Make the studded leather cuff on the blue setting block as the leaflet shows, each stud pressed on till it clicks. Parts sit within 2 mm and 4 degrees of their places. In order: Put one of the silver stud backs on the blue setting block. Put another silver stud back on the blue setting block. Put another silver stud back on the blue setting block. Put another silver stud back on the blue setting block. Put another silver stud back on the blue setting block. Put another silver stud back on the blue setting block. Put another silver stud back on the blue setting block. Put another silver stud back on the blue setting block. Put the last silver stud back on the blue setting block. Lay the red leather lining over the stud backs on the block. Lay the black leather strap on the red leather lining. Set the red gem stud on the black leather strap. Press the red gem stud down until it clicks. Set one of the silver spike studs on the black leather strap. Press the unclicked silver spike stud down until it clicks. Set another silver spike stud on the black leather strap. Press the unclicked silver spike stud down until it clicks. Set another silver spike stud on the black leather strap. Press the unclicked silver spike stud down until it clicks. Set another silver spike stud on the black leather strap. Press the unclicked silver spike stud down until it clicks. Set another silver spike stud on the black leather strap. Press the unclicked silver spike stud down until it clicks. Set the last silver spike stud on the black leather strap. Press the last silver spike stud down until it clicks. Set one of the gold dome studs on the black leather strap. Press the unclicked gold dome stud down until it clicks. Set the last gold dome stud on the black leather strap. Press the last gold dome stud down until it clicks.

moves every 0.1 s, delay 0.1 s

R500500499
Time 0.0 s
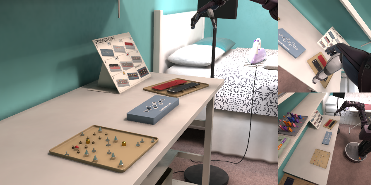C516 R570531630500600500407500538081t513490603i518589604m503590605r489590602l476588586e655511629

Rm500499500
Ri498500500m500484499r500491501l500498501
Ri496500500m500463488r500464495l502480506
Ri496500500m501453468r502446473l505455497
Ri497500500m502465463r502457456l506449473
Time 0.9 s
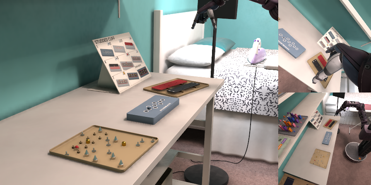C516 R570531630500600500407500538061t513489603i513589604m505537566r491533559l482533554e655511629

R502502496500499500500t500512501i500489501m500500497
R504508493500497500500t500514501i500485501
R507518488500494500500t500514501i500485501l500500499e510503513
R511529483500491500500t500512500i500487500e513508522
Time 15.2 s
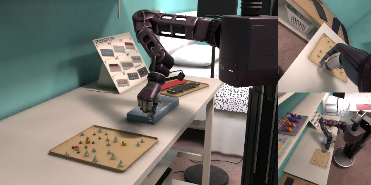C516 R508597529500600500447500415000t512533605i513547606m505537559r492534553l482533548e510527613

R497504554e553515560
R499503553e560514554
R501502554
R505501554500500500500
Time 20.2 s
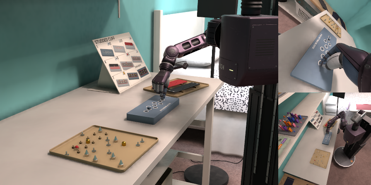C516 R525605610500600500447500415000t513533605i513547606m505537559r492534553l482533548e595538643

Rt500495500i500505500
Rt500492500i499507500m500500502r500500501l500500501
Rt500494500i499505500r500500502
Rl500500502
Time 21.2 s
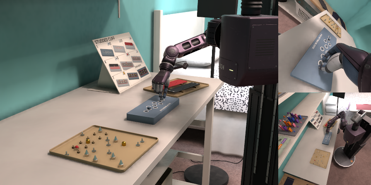C516 R525605610500600500447500415009t512524605i513554606m505537562r492534555l482533550e595538643

R496486484500496500500
R493488471500493500500
R489493458500490500500e469499507
R488498448500487500500e455501507
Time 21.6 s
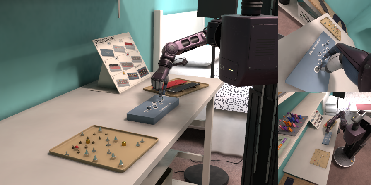C516 R523600604500600500451500413009t512524605i513554606m505537562r492534555l482533550e592537644

R487501444500486500500e444500505
R486501443500486500500e436498501
R486501444500487501500
R487501442500487501500t500501500
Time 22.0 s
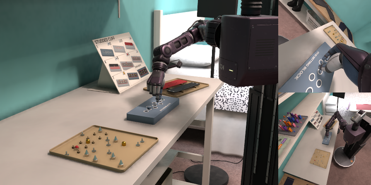C516 R518600583500600500469500405009t512524605i513554606m505537562r492534555l482533550e570536647

R487500443500489500500
R487500443499491500500i500499500
R487499443499492500500
R488499444500494501500
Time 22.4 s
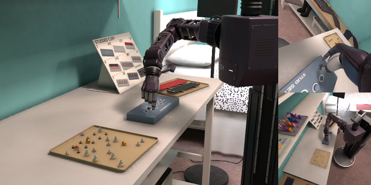C516 R511600556500600500486500401008t512525605i513554606m505537562r492534555l482533550e532533635

R488499444500496501500e445495455
R487498443499497500500t500501500
R487498444499497500500
R487499445500497501500i500499500
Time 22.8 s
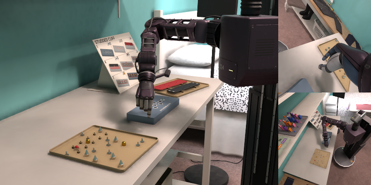C516 R507600536500600501492501400007t512525605i513553606m505537562r492534555l482533550e515532620

R487502448500498501500
R489506454
R493510469499499501500
R496511484
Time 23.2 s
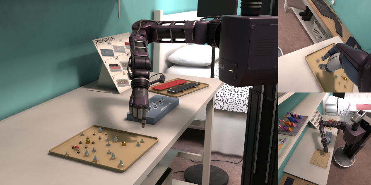C516 R501601515500600501496501400006t512526605i513552606m505537562r492534555l482533550e503534600

R498507495
hold
hold
hold
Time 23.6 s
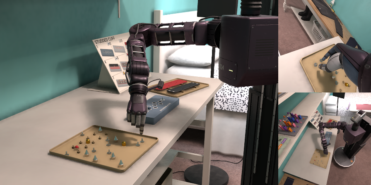C516 R500604511499600500496500400006t512526605i513552606m505537562r492534555l482533550e501536596

hold
hold
R502500500
hold
R501500500
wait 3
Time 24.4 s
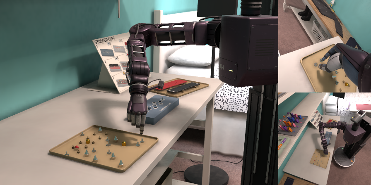C516 R500604511499600500496500400006t512526605i513552606m505537562r492534555l482533550e501537596

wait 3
R502504499500500499500
R502509499
R502513499
R502515499
R502514498
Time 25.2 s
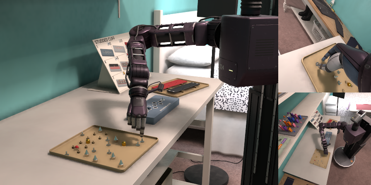C516 R501608511500600500496500400006t512526605i513552606m505537562r492534555l482533550e501540595

R501511499
hold
R501502500e499497498
Re499497498
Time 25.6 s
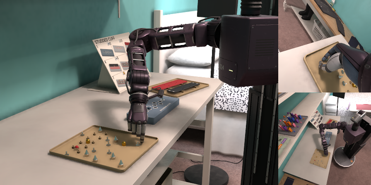C516 R501612511500600500496500400006t512526605i513552606m505537562r492534555l482533550e501542595

Rt500506500i500494500
hold
Rt500506500i501494500
Rt500506499i501494499
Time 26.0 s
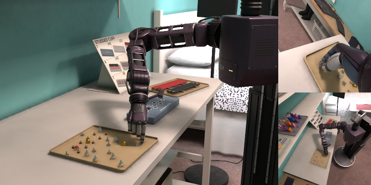C516 R501612511500600500496500400000t513531605i513548606m505537562r492534555l482533550e501541594

Ri501495499
Rt500504499l500500499
Rm500500498r500500499
Rr500500498l500500498
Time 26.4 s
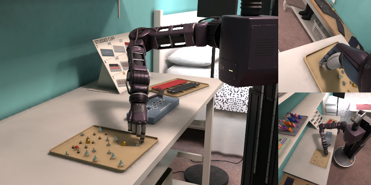C516 R501612511500600500496500400000t512532605i514546606m505537562r492534555l482533550e501541594

Rm500500498
R501499499
R501493499
R501485500
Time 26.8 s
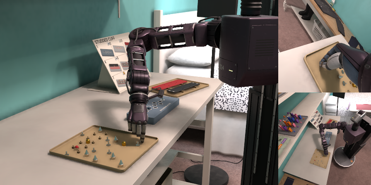C516 R501612511500600500496500400000t512532605i514546606m505537560r492534553l482533548e501541594

R502473505
R503465512
R506467526
R510476539
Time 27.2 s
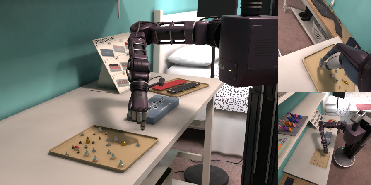C516 R501600514500600500496500400000t512532605i514546606m505537560r492534553l482533548e502535599

R512487549
R513495554
R513499555
R513500555t501503499m500500499r500501499
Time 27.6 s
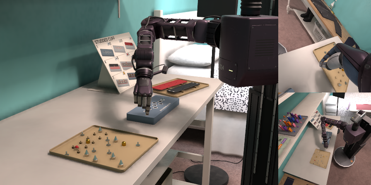C516 R507595538500600499496499400000t512532605i514546606m505537560r492534553l482533548e518531623

R512500554
R512501555
R512501556
R513501555
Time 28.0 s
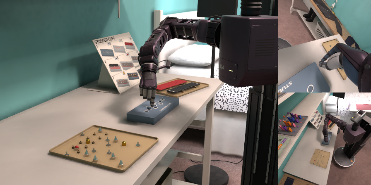C516 R512595561500600499496499400000t513532605i514546606m505537559r492535552l482533548e541533640

R513500555
R512501555e559510514
R512501556e557512509
R512502555e551512504
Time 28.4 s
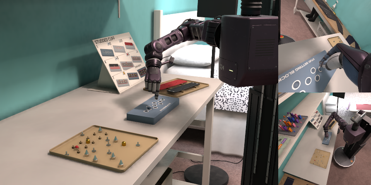C516 R517595584500600499496499400000t513532605i514546606m505537559r492535552l482533548e566537646

R511505552
R509509545
R506512531
R503512516
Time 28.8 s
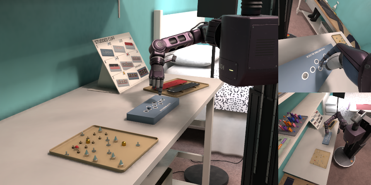C516 R521598602500600499496499400000t513532605i514546606m505537559r492535552l482533548e580539646

R501508506
hold
R500500499501500500500
R500500499
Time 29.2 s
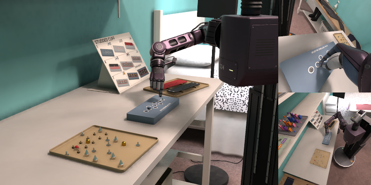C516 R522600604500600500496500400000t513532605i514546606m505537559r492535552l482533548e580539646

hold
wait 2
R499500498
hold
hold
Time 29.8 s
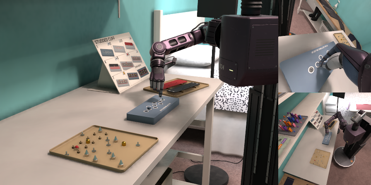C516 R522600603500600500496500400000t513532605i514546606m505537559r492535552l482533548e580539646

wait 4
R499503499t502504499i500497499
R499507499
R499509499
R500509499
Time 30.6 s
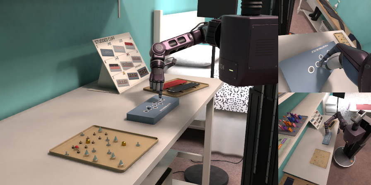C516 R521602603500600500496500400000t514532605i514546606m505537559r492535552l482533548e579539646

R500508499
R500507499
R500504499
hold
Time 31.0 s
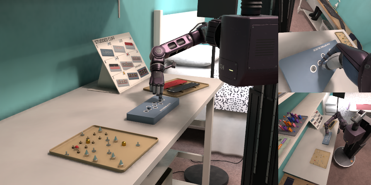C516 R521606603500600500496500400000t514532605i514546606m505537559r492535552l482533548e578539646

Rt500503499
hold
hold
Rt500502499i500498499
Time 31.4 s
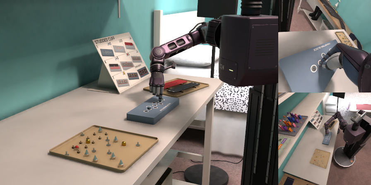C516 R521606603500600500496500400000t513532605i514546606m505537559r492535552l482533548e578539646

Rt501500500i500501500
Rt501498500i500502500
Rt500496500i499504500
Rt500491500i499509500m500500501r500500501l500500501
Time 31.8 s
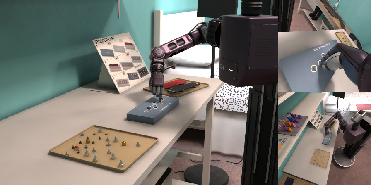C516 R521606603500600500496500400000t514530605i514547606m505537559r492535552l482533548e578539646

Rt499494500i499507500m500500502r500500502
Rt499497500
Rm500500502l501500501
Rr500500501
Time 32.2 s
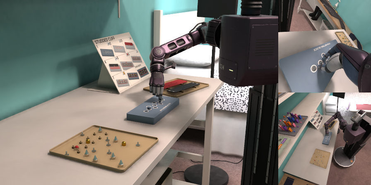C516 R521606603500600500496500400009t513524605i513554606m505537561r492534554l482533549e578539646

hold
Rm500500501r500499501l500500501
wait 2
R500494499
R499489497
R493488487
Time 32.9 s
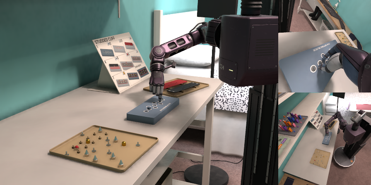C516 R521604603500600500496500400009t513524605i513554606m505537562r492534555l482533550e578539646

R487490475i500499500e480501500
R479493462
R474496454t500501500
R473498449
